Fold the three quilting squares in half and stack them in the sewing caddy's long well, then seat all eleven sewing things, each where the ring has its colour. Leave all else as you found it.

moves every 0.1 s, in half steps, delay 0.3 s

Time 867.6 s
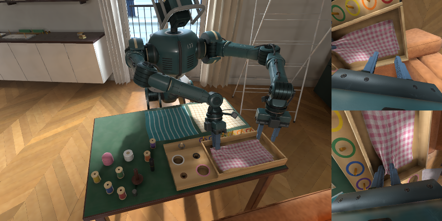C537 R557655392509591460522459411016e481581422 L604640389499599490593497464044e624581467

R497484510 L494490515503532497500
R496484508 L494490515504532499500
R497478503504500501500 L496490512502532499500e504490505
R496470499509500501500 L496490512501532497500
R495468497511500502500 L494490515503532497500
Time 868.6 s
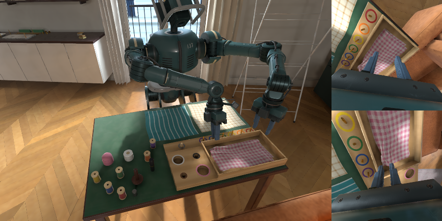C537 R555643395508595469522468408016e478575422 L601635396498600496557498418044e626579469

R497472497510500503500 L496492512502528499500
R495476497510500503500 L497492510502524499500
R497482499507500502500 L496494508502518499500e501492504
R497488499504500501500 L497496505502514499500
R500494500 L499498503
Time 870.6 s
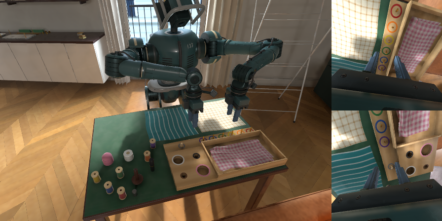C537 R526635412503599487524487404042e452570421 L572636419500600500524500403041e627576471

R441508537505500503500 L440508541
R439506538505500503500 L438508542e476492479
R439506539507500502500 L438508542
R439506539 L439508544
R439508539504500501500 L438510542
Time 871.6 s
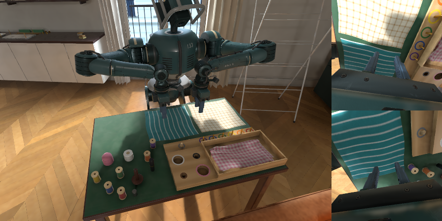C537 R494639432501600497524496403042e419572431 L539640442500600500524500403041e612575458

R465504522503500501500 L466504524
R477502514503500501500 L476504517
R488502508503500501500 L488502508
L497500503
hold
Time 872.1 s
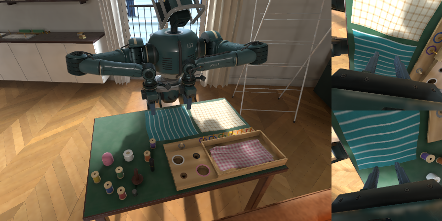C537 R483640440500600499524499403042e408575439 L527642450500600500524500403041e601574452

hold
R499512498e504498499 L500512500
R500526500 L499528498
R500540500 L499542498
R498552501 L499552498
R498558501 L497558499
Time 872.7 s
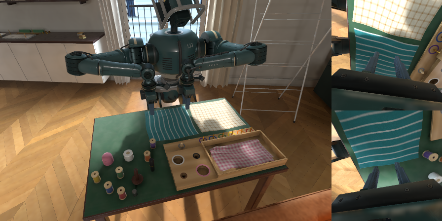C537 R482642440500600500524500403042e408575439 L527644450500600500524500403041e601576452

R500556500 L497558499
R501552502 L500552500e496522495
R499544503 L500542500
R498530501 L500528500
R499516498 L500518500
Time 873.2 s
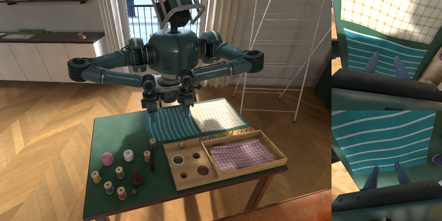C537 R482658440500600500524500403042e410582436 L527660450500600500523500403041e599584450

R502510499 L500510500
R501510502 L500508500
R500508500 L500506500
L500506500
hold
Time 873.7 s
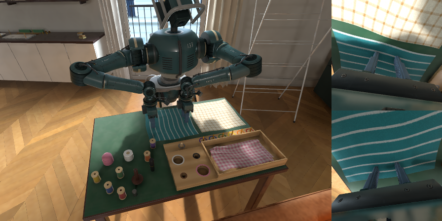C537 R482663440500600500523500403042e411585435 L527665450500600500523500403041e598587450

hold
R500506500500500500495 L500508500500500500495
hold
R499508498500500500495 L501508497500500500495
hold
R499508498500500500497 L502508499500500500497
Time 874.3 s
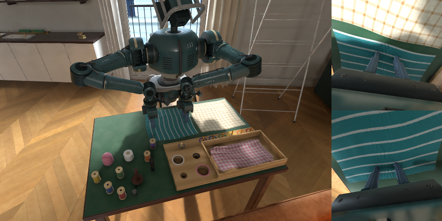C537 R482663440500600500524500403034e411585435 L527665450500600500523500403033e598587450

hold
hold
hold
R499508498500500500495 L502508499500498500495
hold
R499508498500500500495 L500508500500500500495
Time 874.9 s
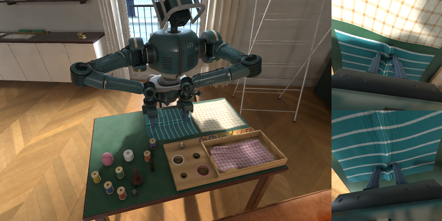C537 R482663440500600500524500403032e411585435 L527665450500600500523500403031e598587450

hold
R499508498500500500497
hold
hold
hold
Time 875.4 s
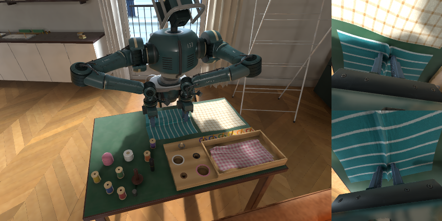C537 R482663440500600500524500403021e411585435 L527665450500600500524500403022e598587450

hold
hold
R499508498500500500495 L501508497500500500495
hold
R497508499500500500495 L502508499500500500495
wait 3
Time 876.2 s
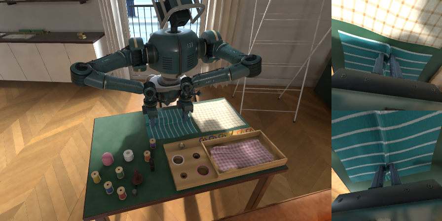C537 R482663440500600500524500403013e411585435 L527665450500600500523500403013e598587450

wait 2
R499508498500500500496 L502508499500500500496
hold
L502508499500500500497
R499508498500500500497 L502508499500500500497
hold
R497508499500500500497 L500508500502500499497
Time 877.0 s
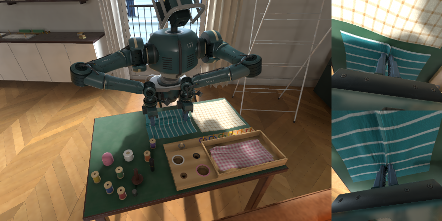C537 R482663440500600500524500403008e411585435 L527665450500600500523500403006e598587450

hold
hold
R497508499501500502505 L501508502500500500505
hold
hold
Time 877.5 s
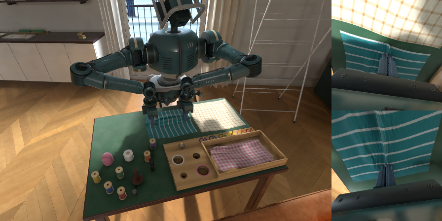C537 R482663440500600500524500403002e411585435 L527665449500600500523500403002e598587450

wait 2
R497502499 L501502502
R497496499 L501496502
R500486500 L501484502
R500476500 L502476499
R500472500e493480504 L502474499
R500472500e493480504 L500474500
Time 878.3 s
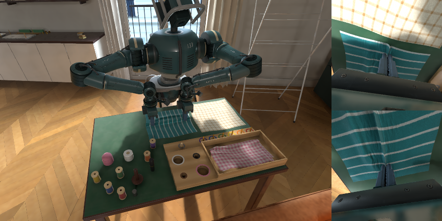C537 R482663440500600500524500403002e411585435 L527664450500600500523500403002e599586450

R499474498e497484505 L501474502
R499472498 L500470500
R500466500 L500468500
R500462500 L500462500e501470504
R500460500 L502458499
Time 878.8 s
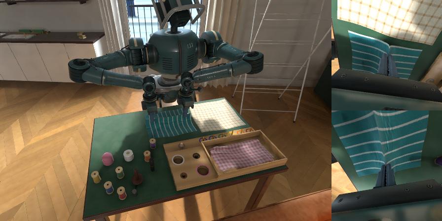C537 R482654440500600500524500403002e410580436 L527656450500600500523500403002e600582451

R499454498 L500454500
R499450498 L501452502
R500448500 L503450501
R500450500 L502450499
R499450498500502500500 L500450500
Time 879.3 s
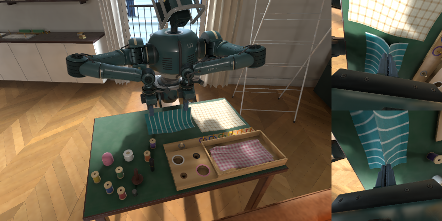C537 R482643440500600500524500403002e408575439 L527645450499600500523500403002e601575452

R499448498 L500450500
R501450497 L502450499
R504454494e504474505 L505454496
R508462493 L510460492499500498500
R516468486498500501500 L516468486497500499500
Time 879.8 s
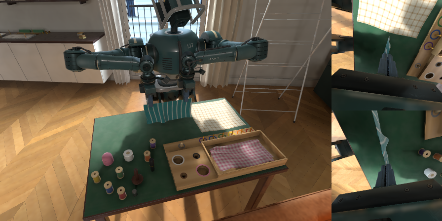C537 R482629440500600500523500403002e407570441 L527631450499600500523500403002e602568454

R524474477496500499500 L525474479495500497500
R533484468493500498500 L535482471495500497500
R540492463491500499500 L541490465493500498500
R545496459491500499500 L543496460490500497500e532496521
R547498457492500496500 L545498459492500496500e530494521
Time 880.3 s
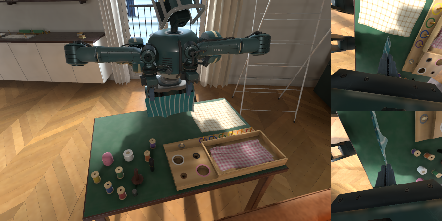C537 R486619436500600498524498403002e412564439 L531621446501600498523498403002e606565458

R547498457492500496500 L547496459493500498500e530504519
R545500457491500499500 L547496459491500499500e532510519
R547500457491500499500 L547498459490500497500e527506518
R547498459490500497500 L547498459492498496500e525506517
R545498459490500497500 L545496459492498496500e523504518
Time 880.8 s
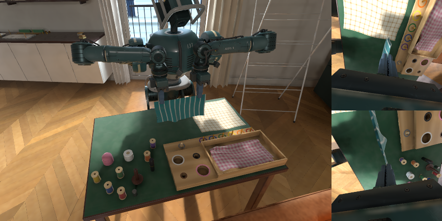C537 R499618425502600491523490403002e424561432 L543620435502600491523491403002e615565463

R545498459491500499500 L547498459490500497500e523504518
R545498457491500499500 L545498459491500499500
R545498457490500497500 L547496457491500499500
R545500459493500498500 L545498459493500498500
R545498459491500499500 L545498459492500496500
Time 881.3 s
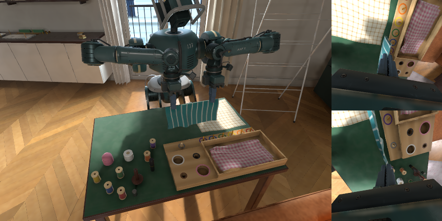C537 R513617412504598482523481404002e436560427 L558619422504598482523482405002e622567468

R542500461491500499500e540498493 L544500462490500497500
R538502464493500498500e537496496 L539500466491500499500
R537502466492500496500 L537500466493500498500
R535502467493500498500 L537502466493500498500
R535504467493500498500 L537504466493500498500
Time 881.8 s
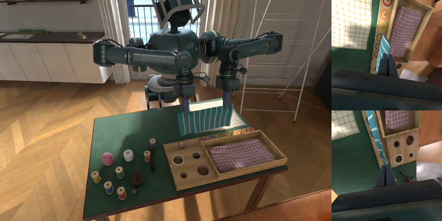C537 R525617401506597475523475406002e448560425 L570619411506597475523474406002e626570471

R535504467493500498500 L535504467493500498500e507500508
R535504467493500498500 L536502469493500498500
R535504467491500499500 L536502469493500498500
R535504467491500499500 L536504469493500498500
R535504467493500498500 L537504466493498498500
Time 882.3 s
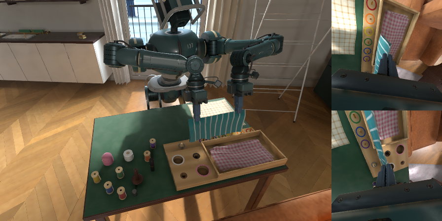C537 R534618393507595470522469408002e458561423 L579619403507595469522468408002e628571474

R535504467493500498500 L537504466493498498500
R536504469493500498500 L535502467493500498500
R536502469493500498500 L536502469493500498500
R533502468493500498500 L536504469493500498500
R533504468493500498500 L536504469493500498500
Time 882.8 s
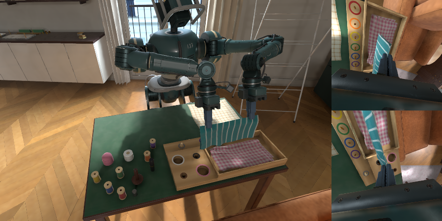C537 R546619383509593463522462410002e469564423 L590620393509592463522462410002e629574474

R535504467493500498500 L535502467493500498500
R535504467493500498500 L535502467493500498500
R534504469493500498500 L536504469495500497500e497498497
R532504470493500498500 L533502472495500497500e496498495
R527502474494500500500 L528500476493500498500
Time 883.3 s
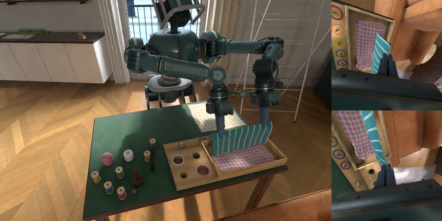C537 R556620374510590458521456412002e480568424 L600621384510590457521456413002e630576474

R519502481 L521502480
R513502489497500499500 L516500486
R506500494497500499500 L506500494
hold
R499500498
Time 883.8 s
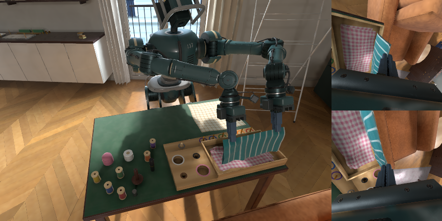C537 R562621368511588454521453414002e489572426 L607622378511588454520453414002e629577473

hold
hold
hold
L500500500498500501500
hold
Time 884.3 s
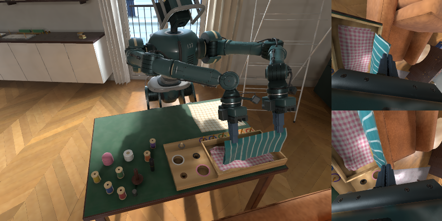C537 R563621368511588453521452415002e489572426 L607622378511588454520453414002e629577473

hold
hold
hold
hold
hold
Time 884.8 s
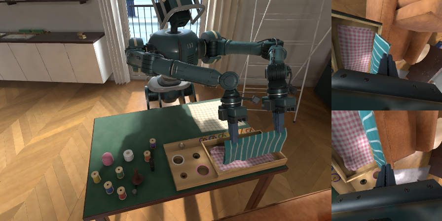C537 R563621368511588453521452415002e489572426 L607622378511588453521452415002e629577473

R499506498 L501506497
R501514496 L503512495
R501522491 L503522490
R502526489 L503526490
R502528489 L502528489
R503528490 L504528488
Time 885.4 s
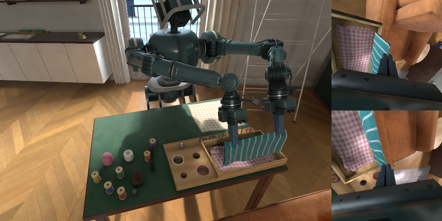C537 R563624366511588453521452415002e490573426 L608625376511588453521452415002e629578472

R502528493 L504528492
R501526497 L501526497
R498522501 L499522503
R497520505 L498520507
R498520511 L499520511
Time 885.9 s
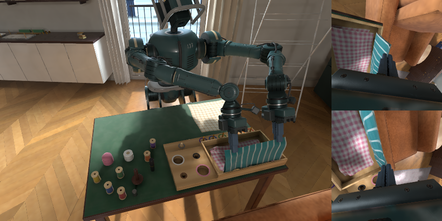C537 R563631364511588453521452415002e492578426 L608633375511588453520452415002e628582471

R497520516 L498520513
R496520518 L495520516502500499500
R494518519503500501500 L494520521
R494518521 L496520520e508496510
R496518520 L496518520503500501500e508496510
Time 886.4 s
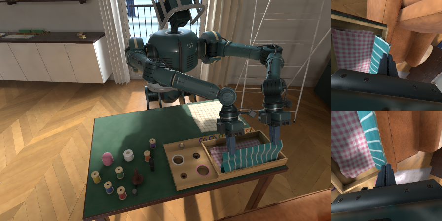C537 R563637367511588453521452415002e489579425 L607638378511588454520452414002e630584472

R494518521 L494518521e507504508
R494518521502500499500 L496520520
R494520521 L496522520
R494518521503500501500 L494518521503500501500
R494520521 L494518521
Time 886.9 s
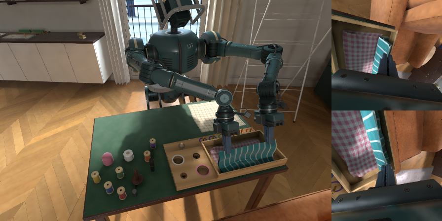C537 R561642374511589455521454414002e486580424 L606644384511589455521454414002e632585475

R496518518e497494499 L496518518
R496518518503500501500 L496518518
R496516518 L496518518502500499500
R496518518 L496518518504500501500
R495516516502500499500 L498516518
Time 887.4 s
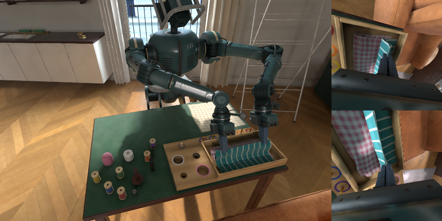C537 R560647378510589456521455413002e485579423 L605648389511589456521455413002e634586478

R496516518 L496516518
R496516518503500501500 L495516516502500499500
R496516518503500501500 L498518518
R496516518503500501500 L498518518503500501500
R498516518503500501500 L498516518
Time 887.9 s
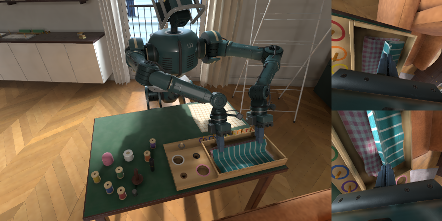C537 R559651383510590458521457412002e483580422 L603653394510590458521457412002e635587480

R495516516 L495516516503500501500
R495514516502500499500 L496514514
R496512514502500499500 L496512514502500499500
R497510510 L498510511
R498506507 L498508507
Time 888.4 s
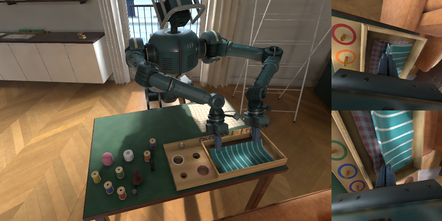C537 R557656389510591460521459412002e482581422 L602658399510591460521459411002e637589482

hold
R500502500
hold
hold
hold
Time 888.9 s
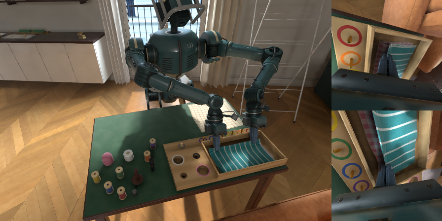C537 R557658390510591460521459411002e482582422 L602659400510591460521459411002e637590482

R500498500500500500514 L500500500500500500514
hold
hold
hold
hold
hold
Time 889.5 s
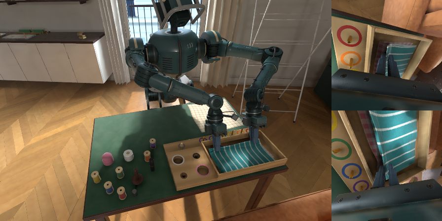C537 R557657390510591460522459411016e482582422 L602659400510591460521459411016e637590482

hold
R501498502 L501498502
R499496504 L499494504
R497492505 L499490504
R497490505 L498490507
R500490506 L498490507
R499490509 L498488507
R497486510 L497486510
